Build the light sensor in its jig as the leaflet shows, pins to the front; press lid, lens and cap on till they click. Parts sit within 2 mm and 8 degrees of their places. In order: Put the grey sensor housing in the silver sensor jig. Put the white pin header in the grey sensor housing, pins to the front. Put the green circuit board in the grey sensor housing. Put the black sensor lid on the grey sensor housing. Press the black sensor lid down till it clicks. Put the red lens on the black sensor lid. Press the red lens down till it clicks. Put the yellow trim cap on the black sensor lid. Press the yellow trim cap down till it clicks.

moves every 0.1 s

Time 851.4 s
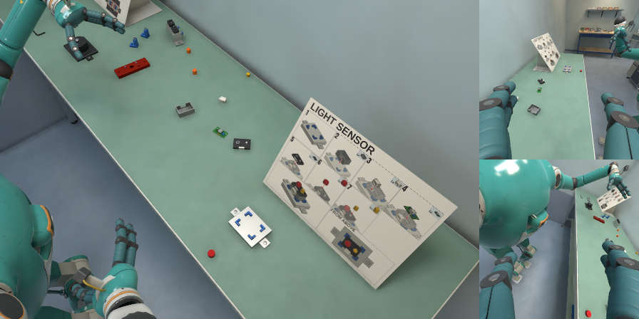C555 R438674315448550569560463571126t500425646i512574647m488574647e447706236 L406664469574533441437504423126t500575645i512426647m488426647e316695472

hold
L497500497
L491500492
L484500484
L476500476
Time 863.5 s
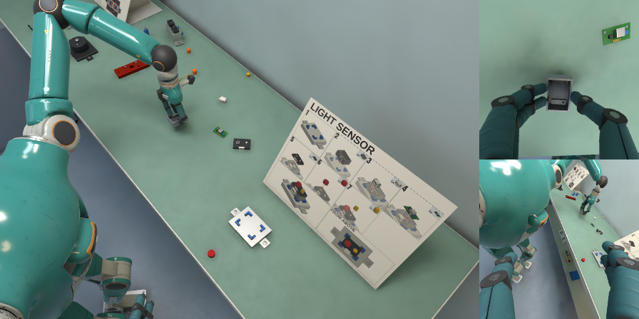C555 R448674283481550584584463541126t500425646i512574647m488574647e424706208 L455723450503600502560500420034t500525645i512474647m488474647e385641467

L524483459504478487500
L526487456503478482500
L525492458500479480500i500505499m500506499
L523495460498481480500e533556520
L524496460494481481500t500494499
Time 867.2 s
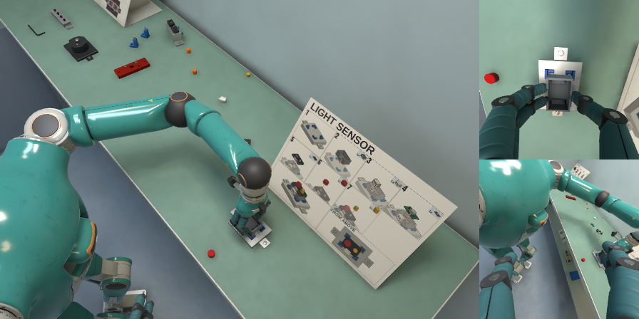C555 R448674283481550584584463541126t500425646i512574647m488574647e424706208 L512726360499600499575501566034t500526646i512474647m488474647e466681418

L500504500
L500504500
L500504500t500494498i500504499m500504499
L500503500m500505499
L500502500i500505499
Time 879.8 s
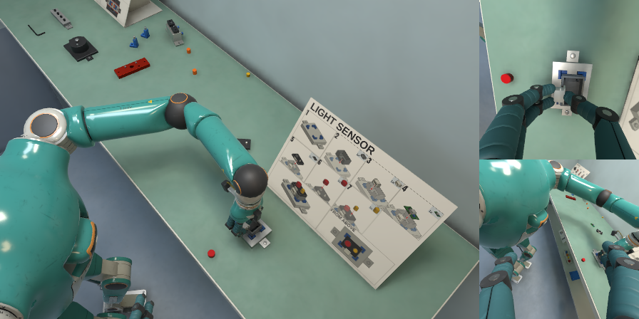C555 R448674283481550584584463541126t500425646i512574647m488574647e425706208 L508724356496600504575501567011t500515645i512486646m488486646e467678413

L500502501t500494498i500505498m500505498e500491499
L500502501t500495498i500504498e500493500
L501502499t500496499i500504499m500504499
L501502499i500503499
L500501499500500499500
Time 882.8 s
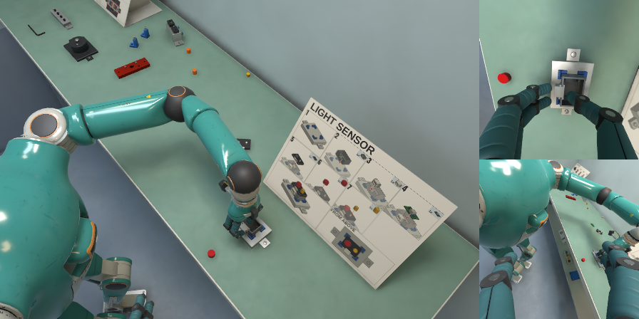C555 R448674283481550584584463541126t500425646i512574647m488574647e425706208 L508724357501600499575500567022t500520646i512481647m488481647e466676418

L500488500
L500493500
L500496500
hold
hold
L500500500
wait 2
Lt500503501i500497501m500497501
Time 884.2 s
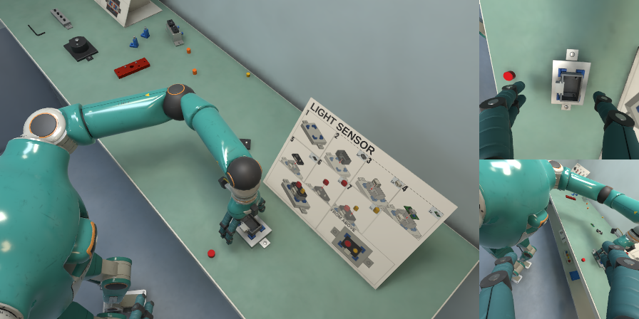C555 R448674283481550584584463541126t500425646i512574647m488574647e424706208 L508721357501600499575500567117t500568648i512434649m488434649e466674418

Lt500512496
hold
hold
L499494505t500492500i500508500m500508500
L497487512499500499500t500488500i500512500m500512500
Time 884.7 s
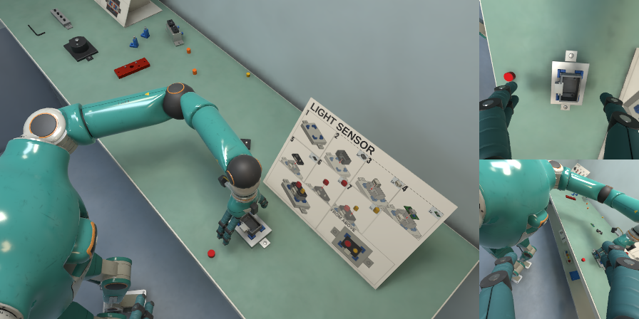C555 R448674283481550584584463541126t500425646i512574647m488574647e424706208 L507719358501600499575500567122t500570646i512431647m488431647e466674419

L494484525498500495500t500488500i500511500m500511500
L491485537498501491500t500491499i500510499m500510499
L489489546498501487500t500493500i500511500m500511500
L488492550499500484500t500495500i500511500m500511500
L487496551500500482500t500494500i500512500m500512500
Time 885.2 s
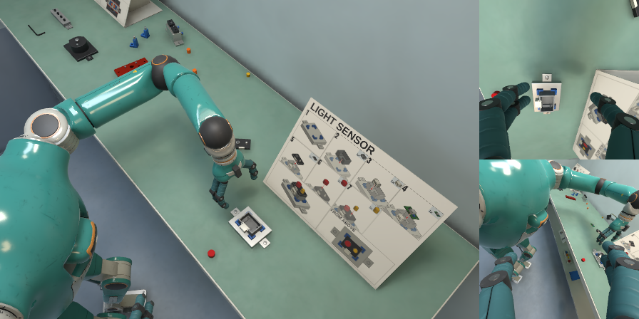C555 R448674283481550584584463541126t500425646i512574647m488574647e424706208 L503713380524597496573484566091t500557646i512449647m488449647e455671442

L487497550501501482500t500494500i500511497m500511497
L487500550503500485500t500493500i500511492m500511492
L487501551505500490500t500492500i500513486m500513486
L488503551505500496500t500491497i500512487m500512487
L490504550505499503500t500491493i500511491m500511491e463489521
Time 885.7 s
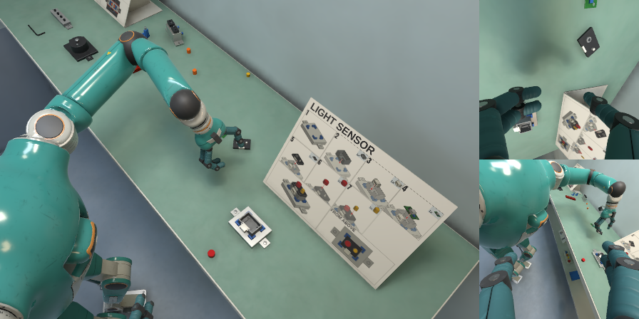C555 R448674283481550584584463540126t500425646i512574647m488574647e424706208 L496714407542591502569466564059t500545644i512469633m488469633e430669465

L490506550504499510500t500491490i500510496m500510496
L491508550503500515500t500488487i500506499m500506499
L491511549501500518500t500489490i500505500m500505500
L491514549499500519500t500491494i500505500m500505500
L492518547497500518500t500494498
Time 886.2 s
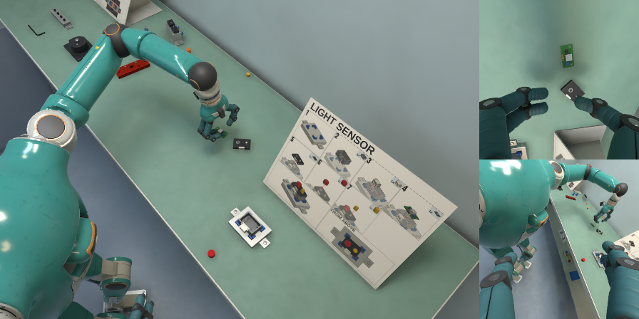C555 R448674283481550584584463541126t500425646i512574647m488574647e424706208 L491719434515599504576486564033t500529630i512478630m488478630e420666470

L492522542497500516500t500495499
L494524532497501511500t500494500
L496524521498501506500t500496500
L498519511t500494498i500503499m500503499
L499512504t500499500i500501500m500501500
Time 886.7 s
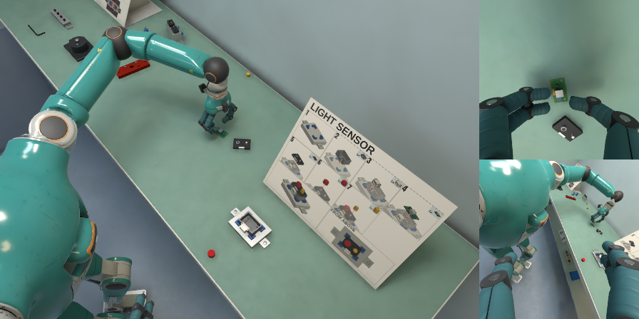C555 R448674283481550584584463541126t500425646i512574647m488574647e424706208 L488731447500600500578500563023t500521628i512481630m488481630e418669471

L500506501t500496499i500503499m500503499
Lt500500501i500498501m500499501
L500501500
Li500498501
hold
Lm500499500
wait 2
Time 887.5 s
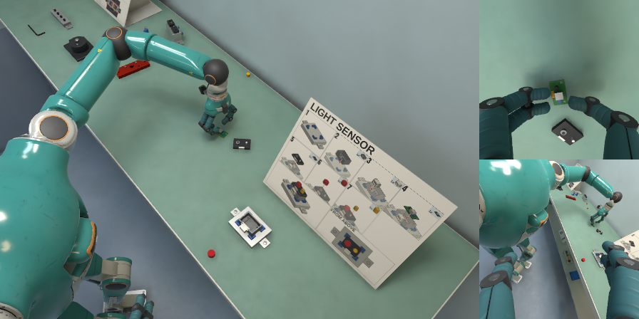C555 R448674283481550584584463541126t500425646i512574647m488574647e424706208 L488732447500600500578500563024t500521629i512480631m488480631e418670472

L500505500500499501500
L500510501
L500512501500499500500
L500509500
L500505499
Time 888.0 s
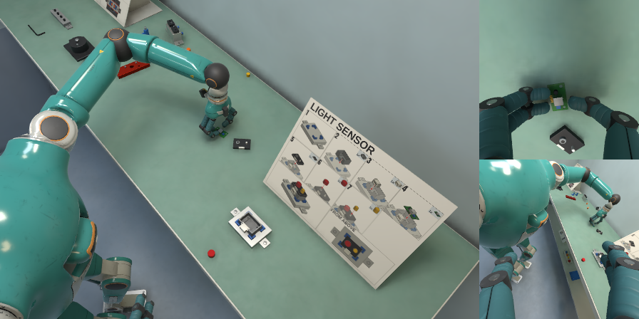C555 R448674283481550584584463541126t500425646i512574647m488574647e424706208 L488736447500600500577500564024t500521629i512480631m488480631e419671472

L500502500
hold
Lt500496500i500504500m500504500
Lt500495500i500505500m500505500
Li500505500m500505500
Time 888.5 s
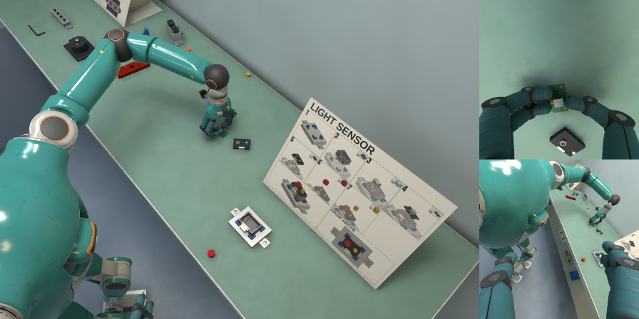C555 R448674283481550584584463541126t500425646i512574647m488574647e424706208 L488736447500600500577500564017t500517629i512484631m488483631e419671472

Lt500497500i500505500m500505500
Lt500497500i500505500m500505500
Lt500497500
Lt500497500
Lt500499499i500502499m500502499
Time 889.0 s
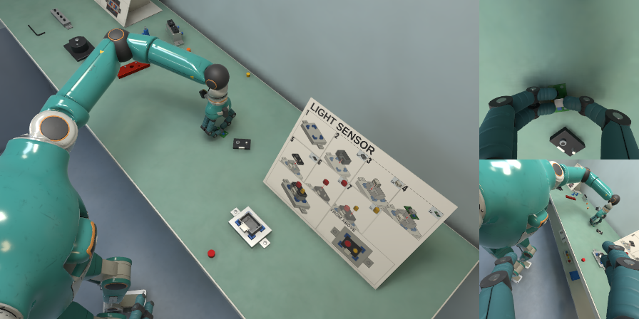C555 R448674283481550584584463541126t500425646i512574647m488574647e424706208 L488736447500600500577500564008t500514630i512489631m488488631e419671472

Lt500498498i500503498m500504498
Lt500496497i500504498m500505497
hold
L500499500m500505498
Lt500496498
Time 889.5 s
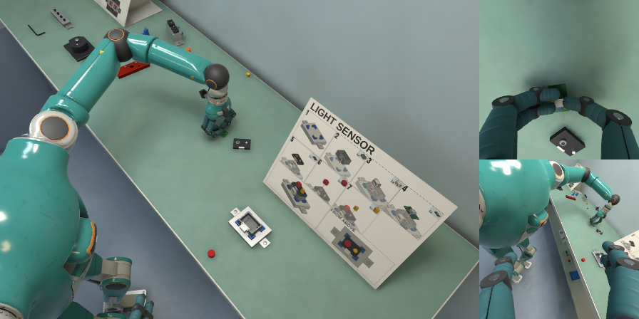C555 R448674283481550584584463541126t500425646i512574647m488574647e424706208 L488736447500600500577500564006t500513629i512493629m488488631e419671472

L500496500
L500494500t500498499i500500501m500504498
L500491500i500499501
L500491500t500499500
L500494500m500503499
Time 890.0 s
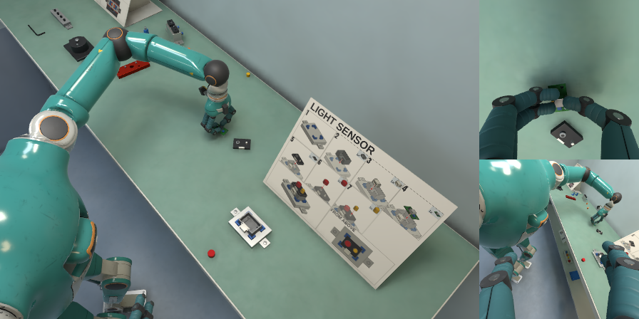C555 R448674283481550584584463541126t500425646i512574647m488574647e424706208 L488733447500600500577500564006t500514630i512492630m488489631e418670471

Lt500499500i500499501
hold
Lt500500499
L500498499i500499500m500502499
L501492496
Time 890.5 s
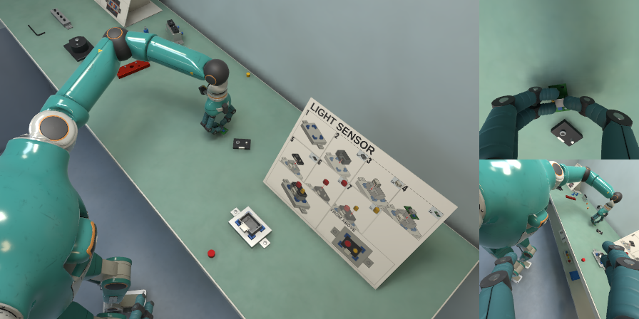C555 R448674283481550584584463541126t500425646i512574647m488574647e424706208 L488732447500600500577500564007t500514630i512491630m488489631e418670471

L503484491501501498500
L506479478502502494500t500499500e504493497
L509477465503503490500e506492496
L511480455504503485500e507494496
L512485450504503481500
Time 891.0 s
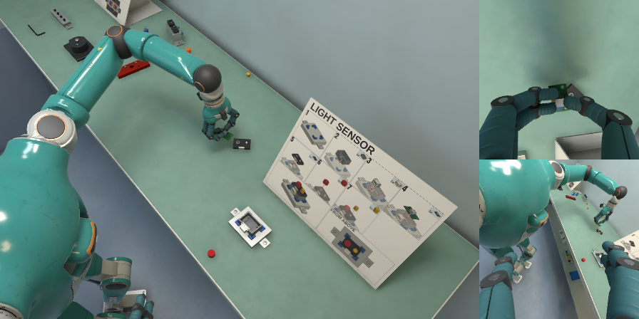C555 R448674283481550584584463541126t500425646i512574647m488574647e424706208 L493721430518598505578482561007t500514630i512491630m488489631e421667470

L512490448502504481500
L512493448500504483500
L513495448498504488500
L514496447496504493500
L515498447496504501500e540506473
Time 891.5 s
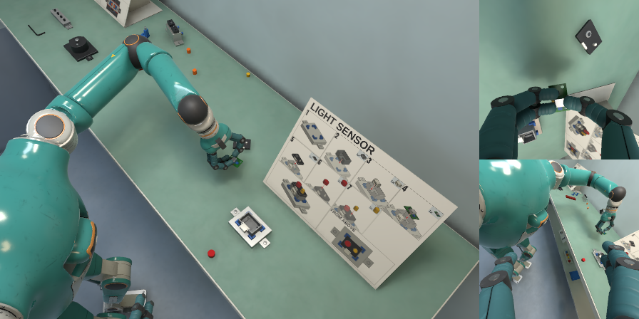C555 R448674283481551584584463541126t500425646i512574647m488574647e424706208 L500718402540592501576467556007t500514630i512491630m488489631e433671464

L516500449497504509500
L517501447498504515500
L516504448499504519500
L515506448500504519500
L514509451502503517500
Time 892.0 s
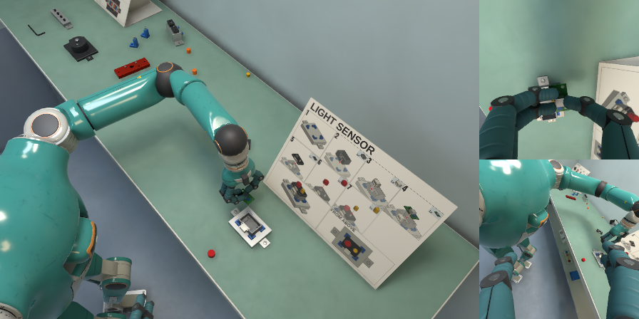C555 R448674283481551584584463541126t500425646i512574647m488574647e424706208 L508720374510599497586493551007t500514630i512491630m488489631e457674438

L512512459502502512500
L509512469501502507500
L505512482
L503510491500501500500
hold
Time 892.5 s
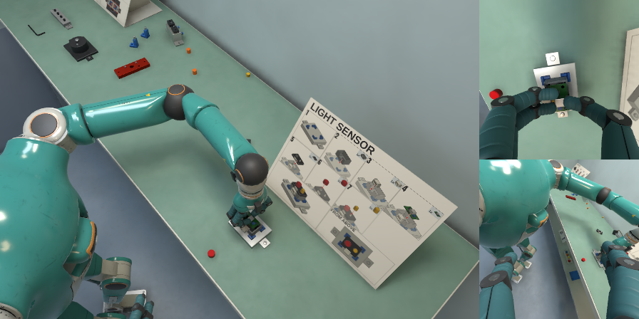C555 R448674283481551584584463541126t500425646i512574647m488574647e424706208 L511726362500600499588500548007t500514630i512491630m488489631e465677420

L501503499
L500501500500500500500
hold
hold
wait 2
L500500499503500503500
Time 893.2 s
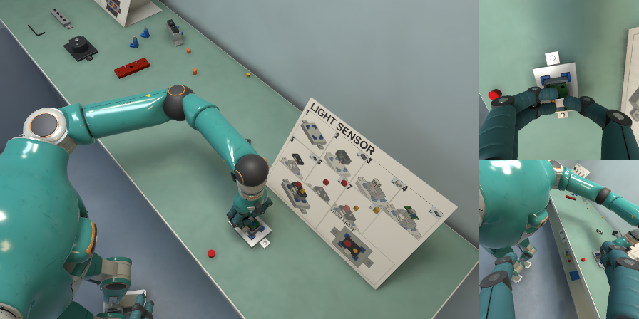C555 R448674283481550584584463541126t500425646i512574647m488574647e424706208 L511726362500600499588500548007t500514630i512491630m488489631e466677420

L500500498505500505500
L500500498504501504500
L499500500502501502500
L500501501
L500502500
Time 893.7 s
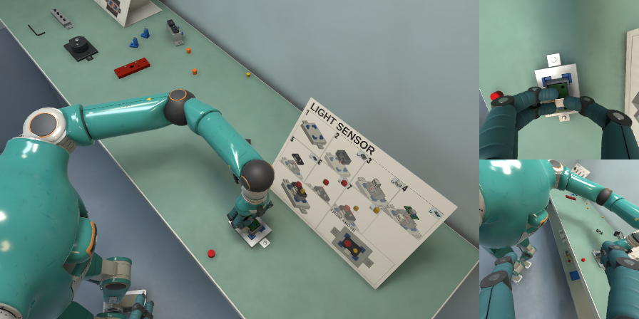C555 R448674283481551584584463541126t500425646i512574647m488574647e424706208 L511727362495600504588503547007t500514630i512491630m488489631e467676416

L501503499
L501502498
L500502499499500499500
L500503500498500498500
L500504502496500497500
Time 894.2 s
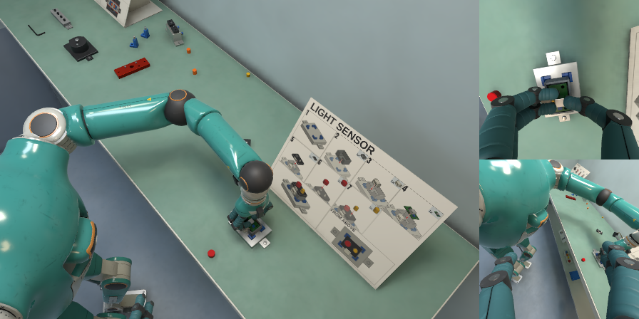C555 R448674283481550584584463541126t500425646i512574647m488574647e424706208 L511728361497600502588502547007t500514630i512491630m488489631e467677416

L499504502494500496500
L499504501
hold
L500502500
Lm500501500
